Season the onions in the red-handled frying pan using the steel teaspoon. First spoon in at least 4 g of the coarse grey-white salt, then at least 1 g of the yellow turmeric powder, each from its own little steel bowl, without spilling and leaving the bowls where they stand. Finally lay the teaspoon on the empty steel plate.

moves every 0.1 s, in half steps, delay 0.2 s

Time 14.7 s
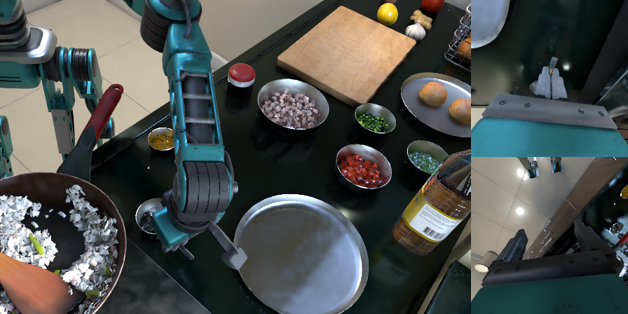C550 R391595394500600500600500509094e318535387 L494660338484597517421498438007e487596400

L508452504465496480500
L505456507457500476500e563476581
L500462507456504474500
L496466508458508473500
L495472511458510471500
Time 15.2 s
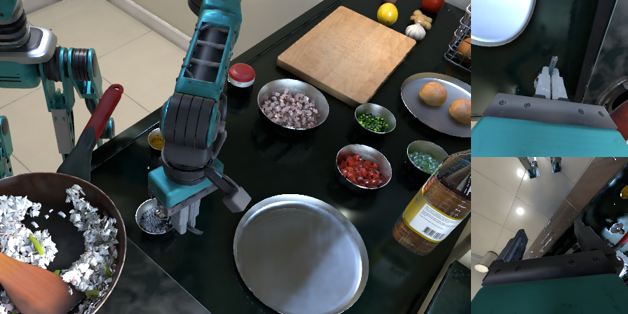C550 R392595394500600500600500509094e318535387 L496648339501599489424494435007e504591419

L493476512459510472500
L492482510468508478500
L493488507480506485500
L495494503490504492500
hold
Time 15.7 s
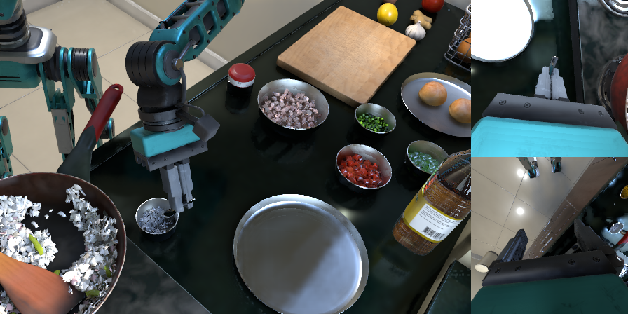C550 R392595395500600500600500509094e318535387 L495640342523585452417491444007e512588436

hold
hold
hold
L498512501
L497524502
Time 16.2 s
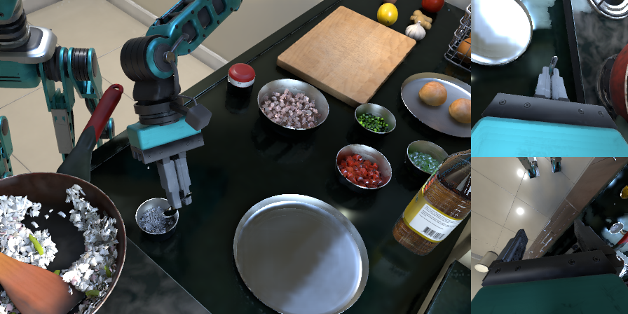C550 R392595394500600500600500509094e318535387 L495640343525581448416491446007e513588437

L498532504
L498534504
L498534504
L498530504503496505500
L504524502512490514500
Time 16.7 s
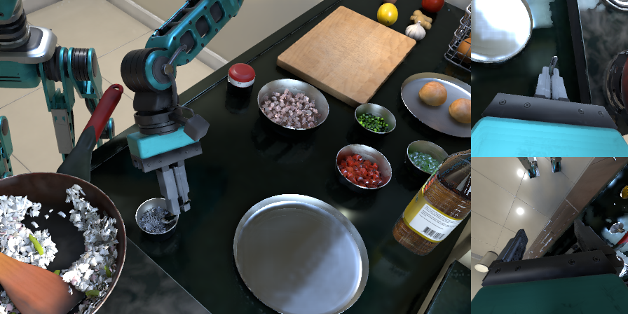C550 R392595394500600500600500509094e318535387 L494646343525582448416492446007e512590437

L510518500519482521500
L511516505521476524500
L510516510521472524500
L502514518516466520500
L496512522510460515500
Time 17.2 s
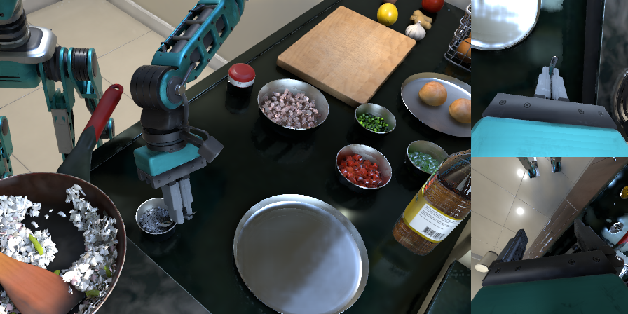C550 R392595394500600500600500509094e318535387 L496652344519590461425487435007e511591434

L493510522505464511500
L495508518505470511500
L504510509506482520500
L510516500510492529500
L514518495512498535500
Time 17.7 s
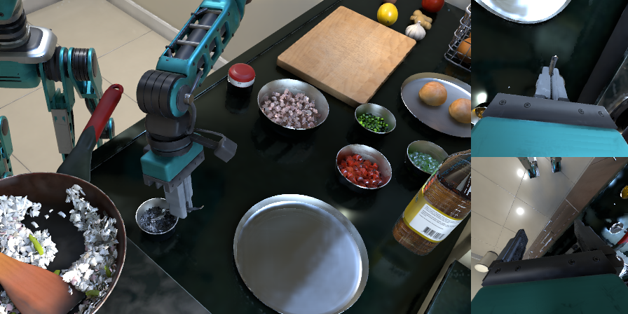C550 R391595395500600500600500509094e318535387 L495655349514596476453485413007e510592432

L513518494512500538500
L512512497512500538500
L509504496511500534500e489506476
L506500498511502531500e486504473
L505496497510502529500
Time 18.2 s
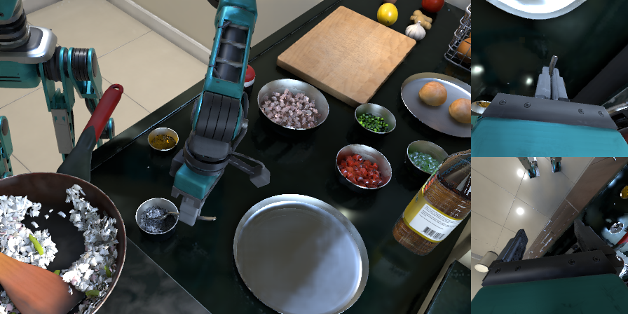C550 R392595394500600500600500509094e318535387 L498660349483598486462480410006e509595429

L505494497509500530500
L504494495509498530500
L504492492508500526500
L504492492508500519500
L504494495504500509500
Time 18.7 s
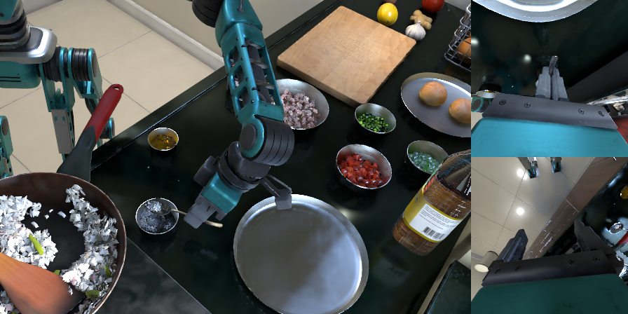C550 R392595395500600500600500509094e318535387 L500659348454589495468478408006e504598420

hold
hold
hold
hold
hold
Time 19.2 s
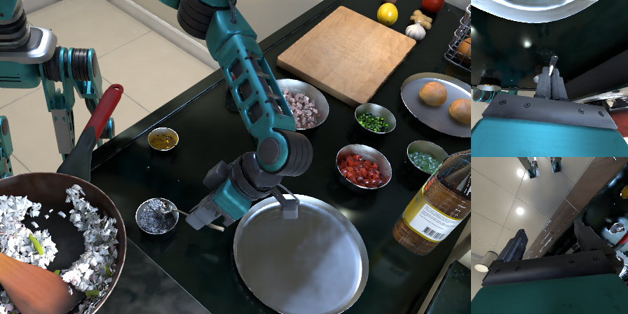C550 R392595395500600500600500509094e318535387 L500657346446584498469478407006e499598413

L501486502501496502500
L501468502504492502500
L501442502506486505500
L498420501508480509500
L498406501511476509500
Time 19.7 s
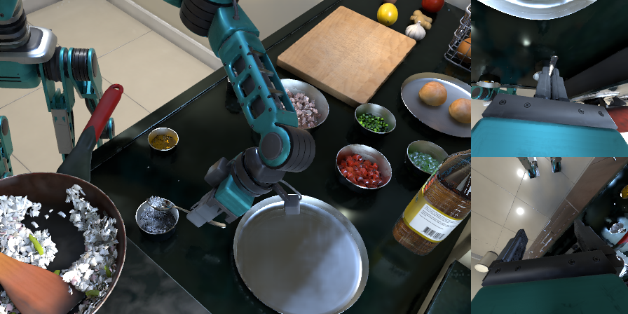C550 R392595394500600500600500509094e318535387 L501654347446584497472479406006e500597414

L496402498511474509500
L492402491513472508500e509464506
L488408482515472507500e498462494
L482416466515470504500e487462475
L475428449516470501500
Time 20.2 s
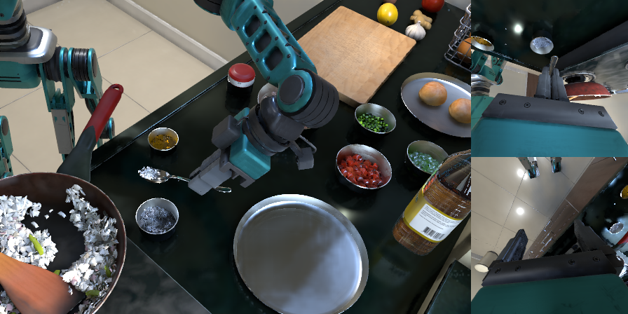C550 R392595395500600500600500509094e318535387 L500629346441580492496488401006e504589418

L468452435511468498500
L462476427507470495500
L463494431503474491500
L467502438498478482500
L476500454490486468500
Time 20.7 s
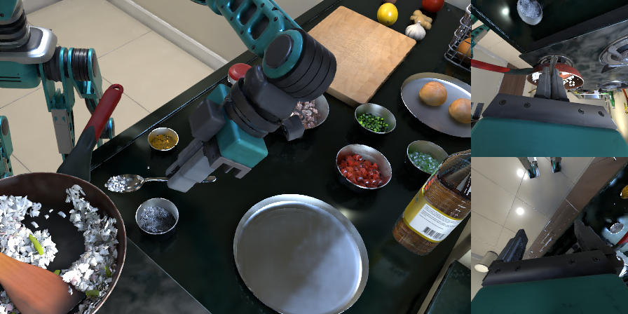C550 R392595395500600500600500509094e318535387 L492613331444581484525499403006e497580408

L483494468487494456500
L489488481483502446500e516480520
L490486490481508440500
L491486494481514440500
L487486492484518441500
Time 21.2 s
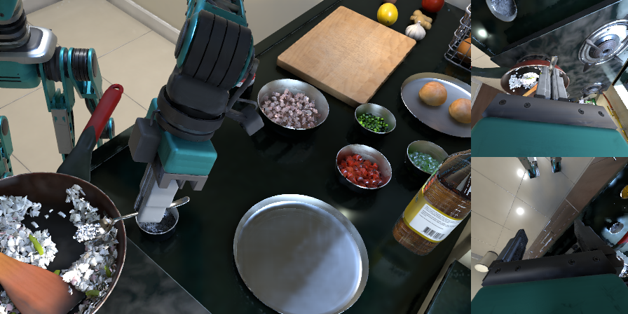C550 R392595394500600500600500509094e318535387 L486612320476593471532480407006e496577407

L484484491487522441500
L479482490488526440500
L478482489489528442500
L475482488493532444500e485482486
L474484486497534446500e484478487
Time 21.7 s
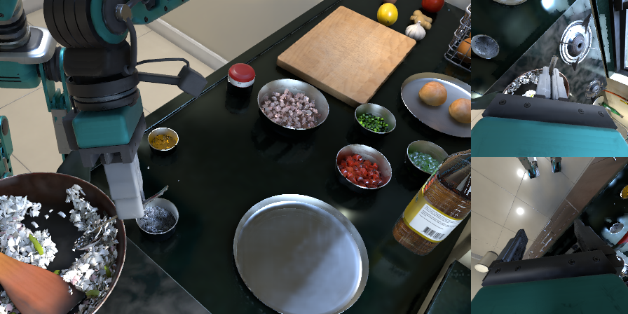C550 R392595394500600500600500509094e318535387 L482607317523587457495457410006e497573408

L472486488499532450500
L477490491500526461500
L487494495500518476500
L495498496500508490500
L499500498501502497500
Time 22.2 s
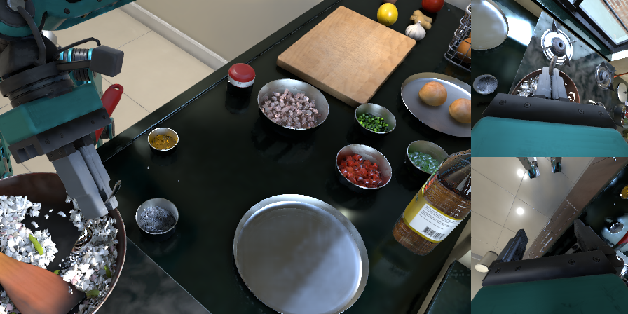C550 R391595394500600500600500509094e318535387 L475603314546568444450468420006e493569405

hold
hold
L507488507501504502500
L517474515504508502500
L534452528508512504500
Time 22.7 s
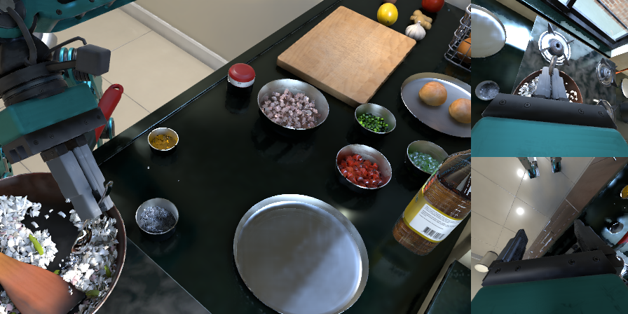C550 R392595394500600500600500509094e318535387 L474603314548566442445471421006e493569404

L545442542511518505500
L554464558514520503500
L556500571517518500500
L551540571518516498500
L542570565515514497500
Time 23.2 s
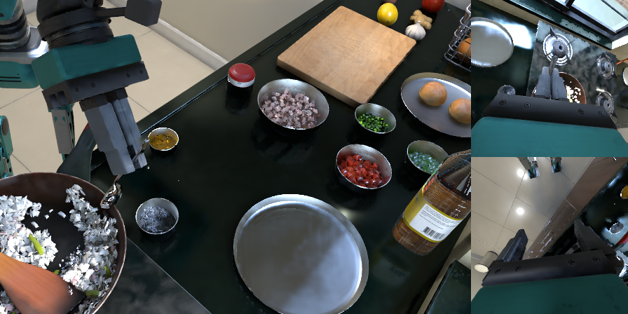C550 R391595395500600500600500509094e318535387 L484593323538572442436475427006e502566417

L529592550513514498500
L518604534512514497500
L508606519509516496500e510524522
L503604508506516498500e507518517
L501596504504514499500
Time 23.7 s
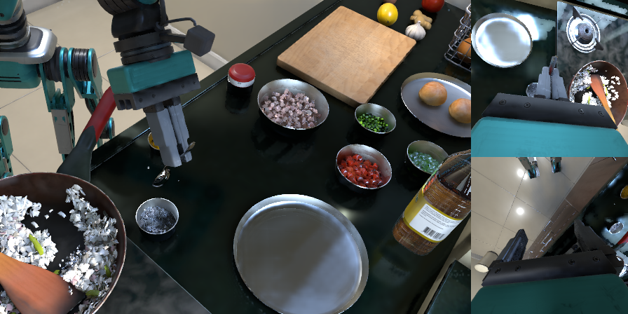C550 R392595395500600500600500509094e318535387 L494612339532579447425486435006e511575433

L499582503504512499500
L498564501503510498500
L497552502503508498500
L497544502
L497538502500502500500
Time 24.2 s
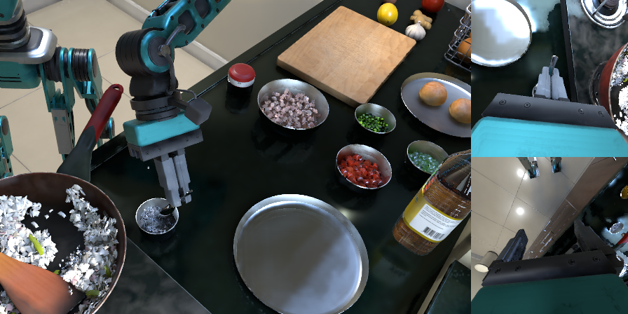C550 R392595394500600500600500509094e318535387 L495637340526581448417491444006e512580434

L495536503
L496534505501500502500
L499528503505496504500
L504522502510492510500
L508520502518486519500
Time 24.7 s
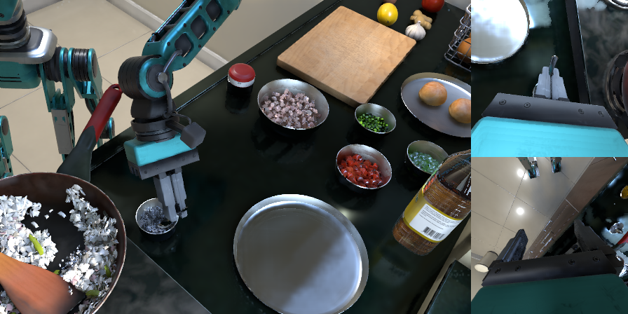C550 R392595394500600500600500509094e318535387 L493648341525582448416491446006e512583433

L511518502523480526500
L508516504520474525500
L502514511516470520500
L496510519510466515500
L493506522505464511500
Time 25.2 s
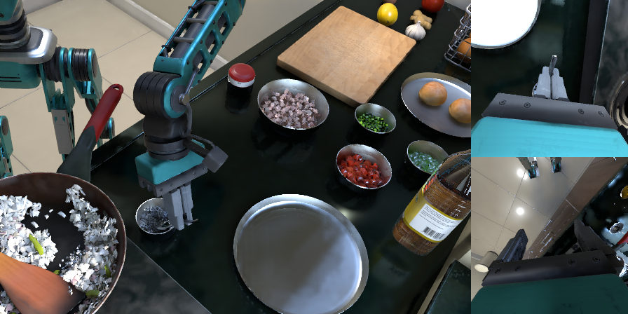C550 R392595394500600500600500509094e318535387 L495654342516592465428486432007e510583429

L492506520504468509500e500496500
L496506515505474511500e500496500
L503512505509486520500e499502498
L512518499513494533500e497508492
L514520495513498540500
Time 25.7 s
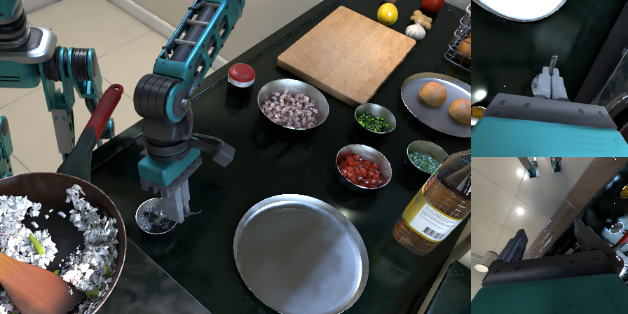C550 R392595394500600500600500509094e318535387 L494656347513596476454484413006e510583428

L514518495513500540500
L511512498512502535500
L508506497510500532500
L506498498508500529500
L503494498509500528500
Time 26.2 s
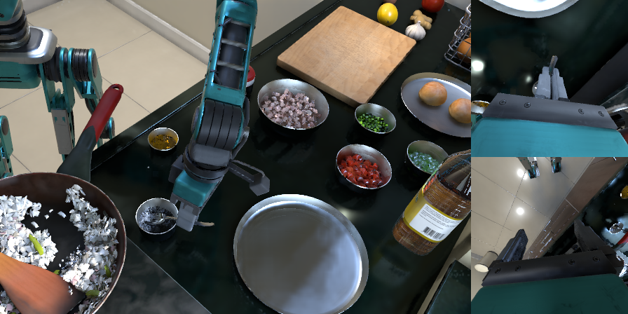C550 R392595395500600500600500509094e318535387 L497660346481597488462481410006e508587424

L503492498509500528500
L503492498509500528500
L506490498507500524500
L506492498505500518500
L504494499504500509500
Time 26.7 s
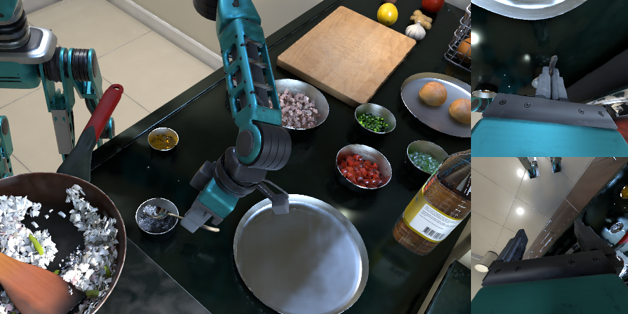C550 R392595394500600500600500509094e318535387 L499659346454589496467479408006e503592416

L502498499502500503500
hold
hold
hold
L501500502
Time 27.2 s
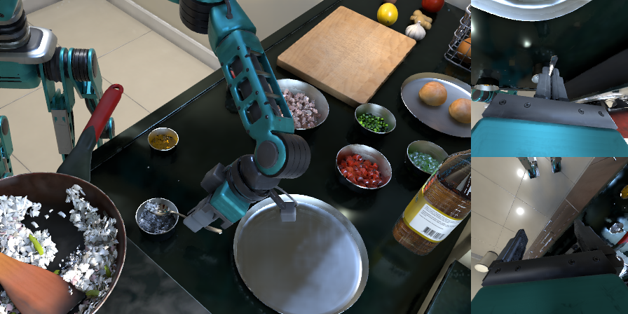C550 R392595394500600500600500509094e318535387 L500657345446584498469478407006e499594411

L501498502
L500488500501496502500
L502472499504492502500
L503446501508486504500
L502420499511482505500e513462508
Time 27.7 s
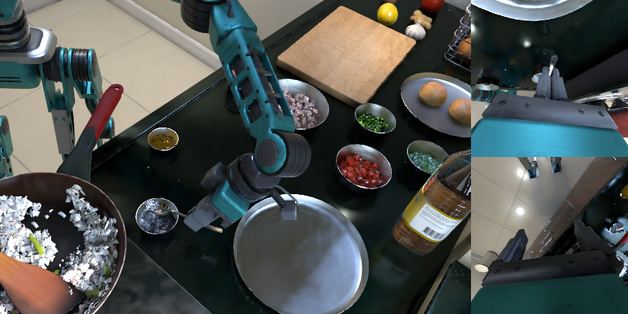C550 R392595394500600500600500509094e318535387 L500657346446584498471479407006e499593412

L502406499512478507500e513456513
L499402496513474508500e510462508
L497404492512472507500e510466508
L491406484511470505500e505464511
L484414472509464503500e503464508
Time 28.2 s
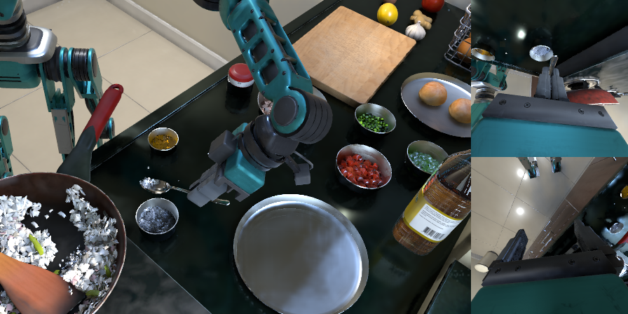C550 R391595395500600500600500509094e318535387 L500635345442582495490487401006e503584415

L476424461508462502500
L469448444509464499500
L460474431508468497500
L459494429504476492500
L467502438500482486500
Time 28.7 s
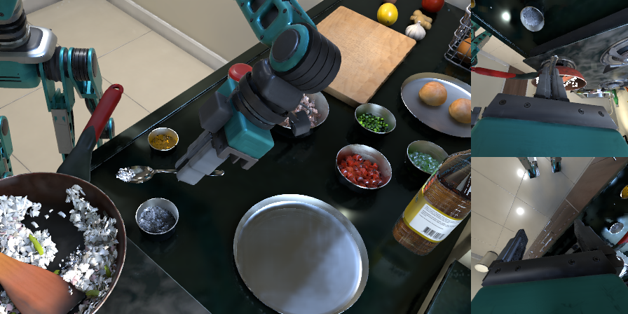C550 R392595395500600500600500509094e318535387 L495614336445582484523496403006e502576414

L476500454494490470500
L482494466488496457500e500468507
L488490482484502448500
L492488491482508442500
L492486491483514439500
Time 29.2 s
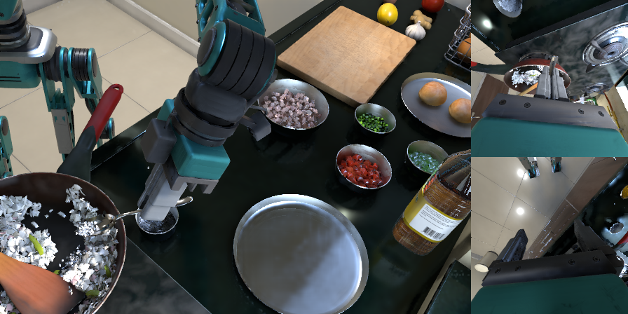C550 R392595394500600500600500509094e318535387 L487612320467591474535486407006e496571407

L489484491483518439500
L484484491485522440500
L482484491489526442500e485472493
L478484489490528444500e480472489
L475482488493530444500e479478487
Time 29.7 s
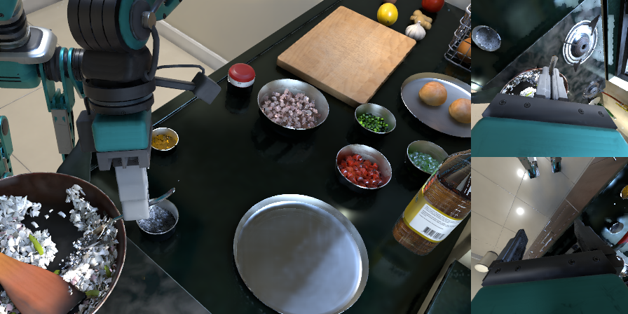C550 R391595394500600500600500509094e318535387 L483609318516590460505459409006e496563410

L473484489496532445500e478480486
L473486489498532448500
L479490490500528461500
L484494491501518477500
L492498496502508489500
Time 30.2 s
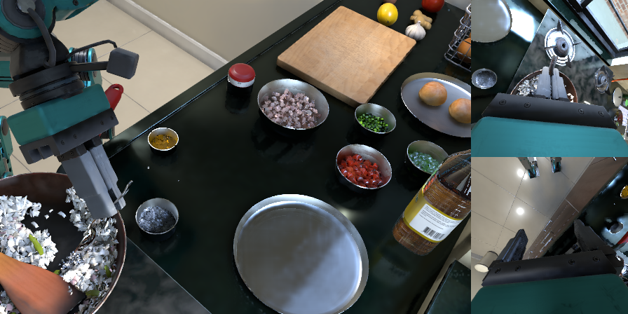C550 R392595394500600500600500509094e318535387 L477604315545571446457464417006e491556407

hold
L500500500500500500500
hold
hold
L509490506500504500500
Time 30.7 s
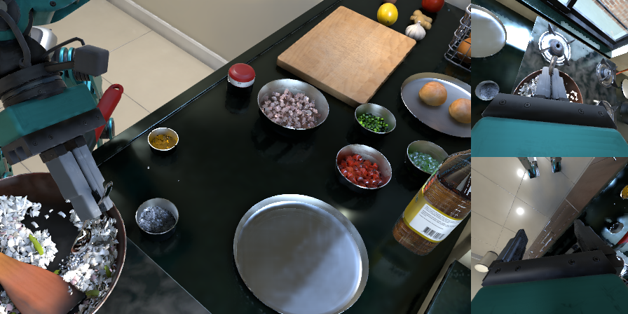C550 R391595394500600500600500509094e318535387 L474603314548566442446471421006e489556405

L517476515503510501500
L531456527506518501500
L544446540508526502500
L554462550511526502500
L558492557515522504500
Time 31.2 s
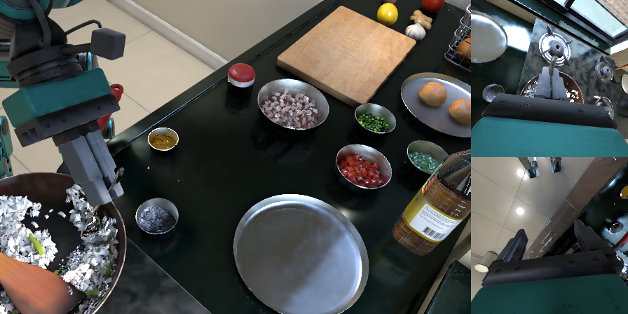C550 R391595394500600500600500509094e318535387 L478598317544567440440472425006e494555411

L555534559515518504500e546528568
L550570558517514503500e539536561
L536594548516512501500e528540541
L518602534513510498500e519536524
L503604522511512495500e509528506
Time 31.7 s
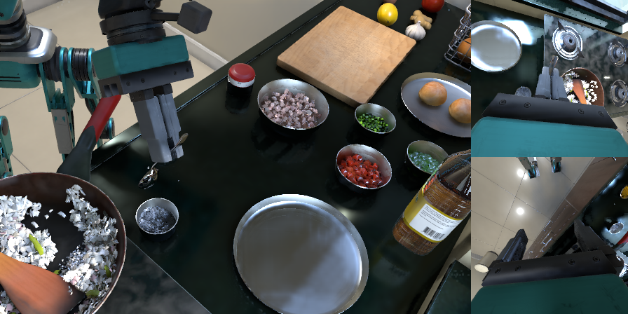C550 R392595395500600500600500509094e318535387 L493601332529576442427479435006e508561431

L495602513510512493500
L488594508507512495500e501534487
L487584506504510495500
L492566506502508496500
L491552504502506496500
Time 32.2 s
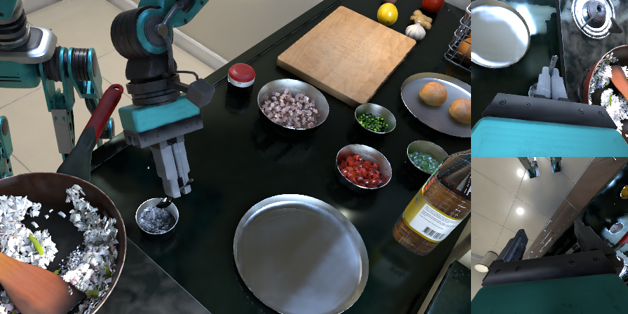C550 R392595394500600500600500509094e318535387 L494629338526581447419488442006e511570433

L493544505
L495538503
L497534502500502500500
L496532505
L498528504502498503500
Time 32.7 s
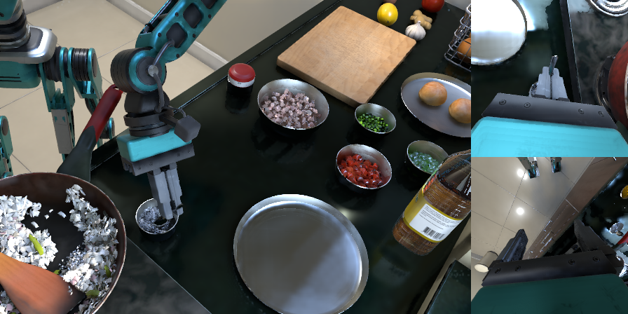C550 R392595394500600500600500509094e318535387 L492644340526581447416491446006e510574430

L501524502507494507500
L507522500515486514500
L513518501520478522500
L514514503521474527500
L509514506519472524500
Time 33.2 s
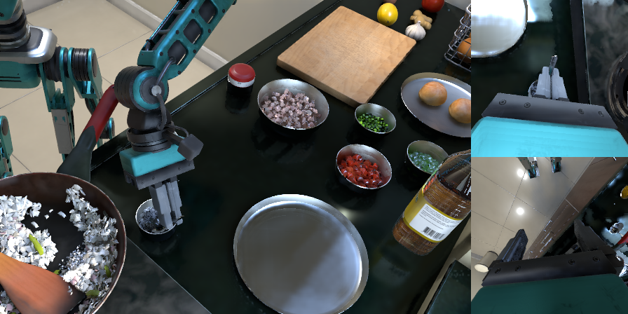C550 R392595395500600500600500509094e318535387 L492651340523585453420490441006e509576427

L503512512512466518500
L499510516507460514500e494498487
L497508517505464511500
L499508513505474511500
L506512505509486520500
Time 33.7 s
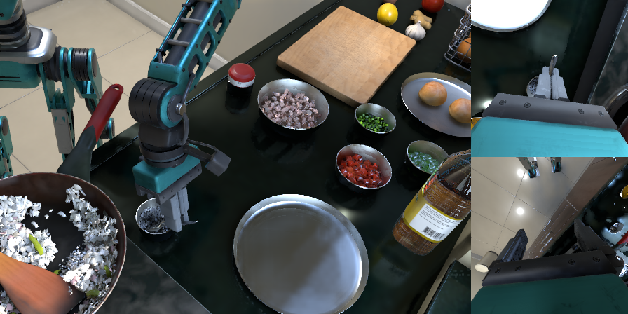C550 R392595394500600500600500509094e318535387 L494655343516595472444485418007e507576423

L513518498513496533500
L515520494512500538500
L514518495512500538500
L511510498511500534500
L506502498510500532500
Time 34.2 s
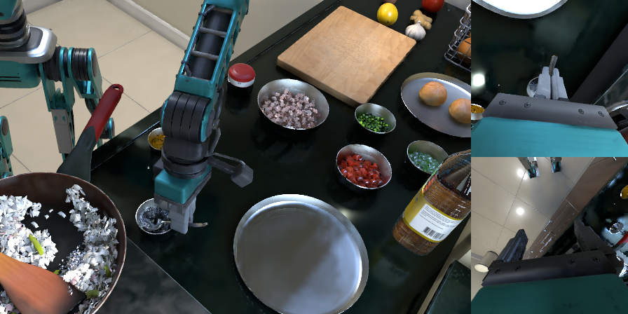C550 R392595394500600500600500509094e318535387 L496659344496598482459482410006e507579422

L504498499509500530500
L504496499509500530500
L506494498510500529500
L506494501510500529500
L507492503507500524500
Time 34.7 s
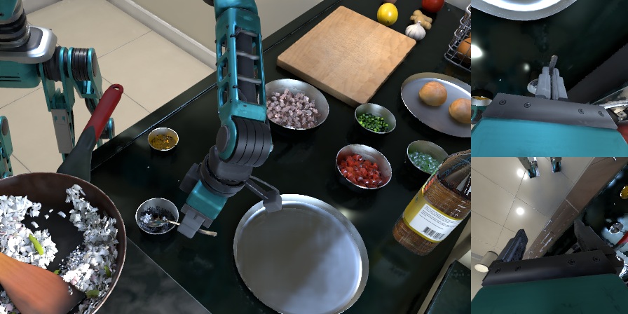C550 R392595395500600500600500509094e318535387 L498660343465593492465479409006e504586417

L509492503505500518500
L507494503504500509500
hold
hold
hold
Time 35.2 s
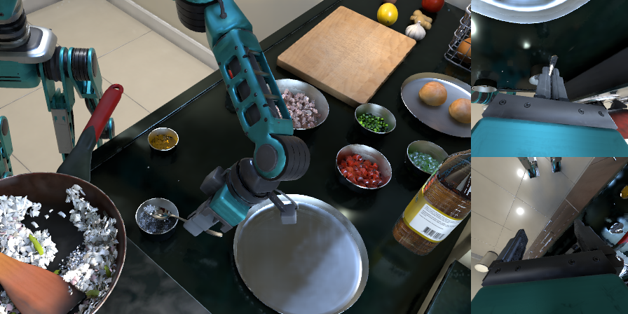C550 R392595394500600500600500509094e318535387 L500658344447585498470478407006e497592409

hold
hold
L501488502503496501500
L503470501507492503500
L504444502512484507500
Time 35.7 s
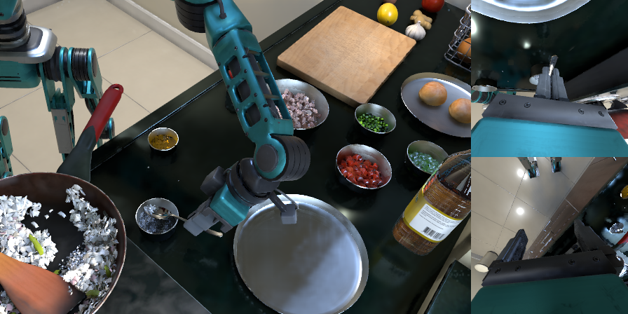C550 R392595394500600500600500509094e318535387 L500658344447585498470479407006e497592409

L504422502517478508500
L504410502520476508500e503458501
Re500502500 L501406497518474509500e503456501
L496402491513472508500e506458505
L492404481509472506500e503458508
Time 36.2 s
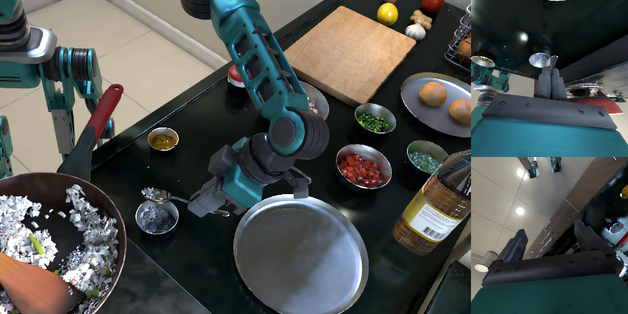C550 R392596395500600500600500509094e318535387 L501641344443582499486489402006e498584409

L484414470504472502500e503462508
L477424455500470500500e499464503
L467448445502468496500
L459472436504470495500
L458492435502474489500
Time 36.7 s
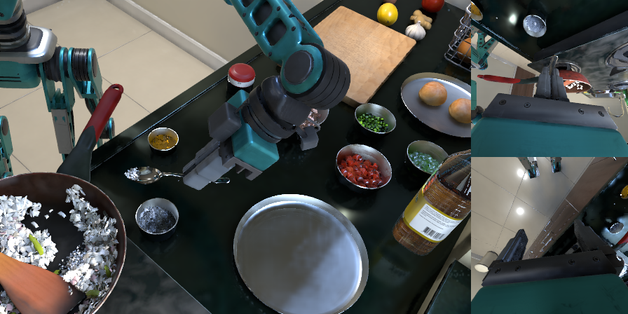C550 R391595394500600500600500509094e318535387 L498616337442580488514496401006e499573411

L463504443500478483500
L472500459494486470500
L481494472488494455500
L489488483483502446500e509450523
L490486490481508440500
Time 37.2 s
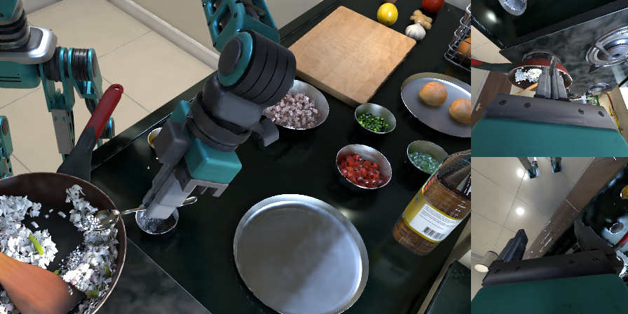C550 R392595394500600500600500509094e318535387 L487613322459588477535492407006e494568406

L491486494483514439500
L488484493484518441500
L484484491487522441500
L479484490488526440500e483480492
L478484489489530442500e482484488
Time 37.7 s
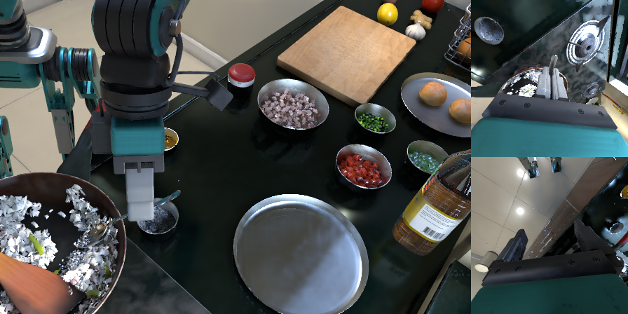C550 R392595394500600500600500509094e318535387 L484609318507592463513462408006e495556411

L477482487493532444500e483492485
L475482488497532446500e480496482
L472486488499532450500e481498484
L478490489500526461500e489504488
L485496493500518476500e494506492
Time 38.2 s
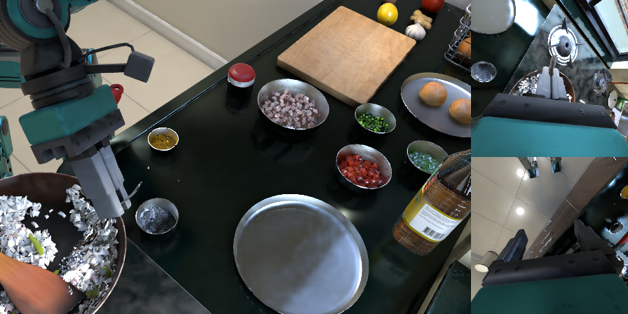C550 R392595395500600500600500509094e318535387 L478605315541575448465461415006e490552408

hold
L500500500501502497500
hold
L500500500
L501498502
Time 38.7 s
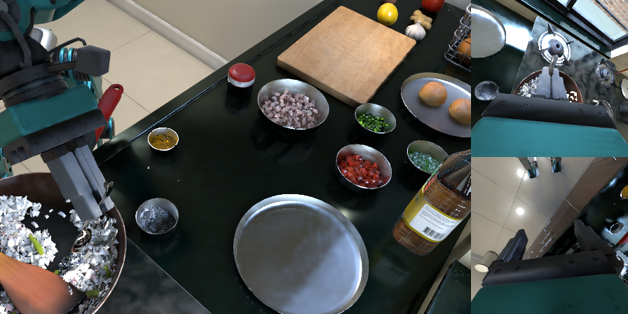C550 R392595394500600500600500509094e318535387 L474603314548566442446470421006e488553406

L507490510503504501500
L516480520504510502500
L529464538508518502500
L543454556512526499500
L553478563516536501500
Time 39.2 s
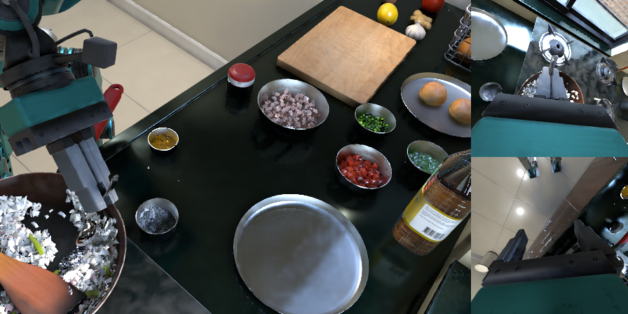C550 R391595394500600500600500509094e318535387 L476601316546567441443471423006e491552409

L556514564518544502500
L549556554518546498500
L537586543515546494500
L519602528512542492500
L504606519506538491500
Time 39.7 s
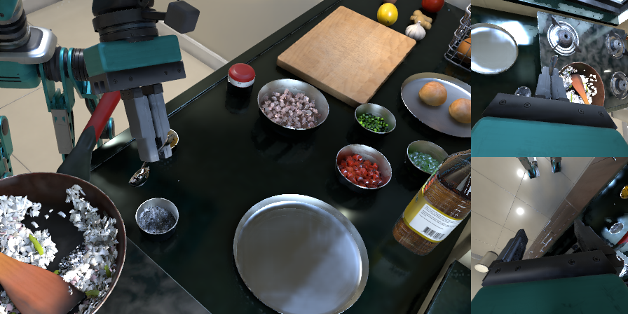C550 R392595395500600500600500509094e318535387 L489601332524575439419481444006e508559432

L493604512502532492500e512546514
L490598510500528493500e508540509
L488582508498522494500e505530504
L490564507499516496500
L495552506501510497500
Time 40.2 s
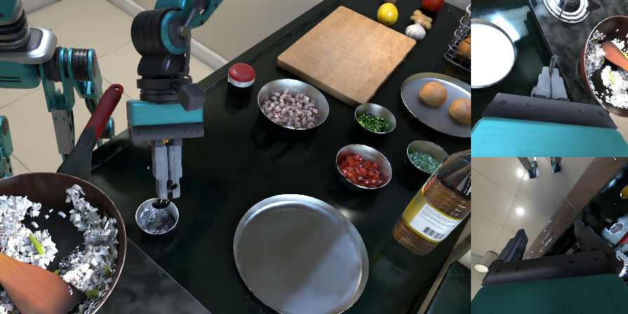C550 R392595394500600500600500509094e318535387 L491629337509577437404490474006e513572439

L496544505499506498500
L496538505
L497536507
L498532504503500501500e501514497
L501530502506498501500
